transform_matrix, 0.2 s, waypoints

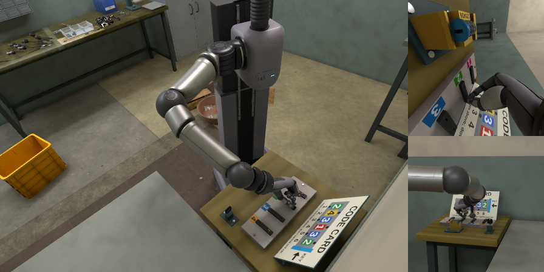R 552 -129 33, 55 27 -79, -31 94 11, 0, tips 12 35 104, 14 45 105, 6 36 58, -8 35 51. Base. Camera 847 -413 695, -70 13 -70, 29 95 -11
matrix: -0.774 -0.312 0.551 0.552 -0.188 0.944 0.270 -0.129 -0.605 0.106 -0.789 0.033; gripper: 0.000; thumb: 0.012 0.035 0.104; index: 0.014 0.045 0.105; middle: 0.006 0.036 0.058; ring: -0.008 0.035 0.051
base: 0.000 0.000 0.000

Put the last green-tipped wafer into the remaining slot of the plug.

matrix: -0.779 -0.297 0.552 0.514 -0.177 0.949 0.262 -0.149 -0.601 0.106 -0.792 0.053; thumb: 0.013 0.039 0.103; index: 0.014 0.041 0.104; middle: 0.006 0.036 0.057
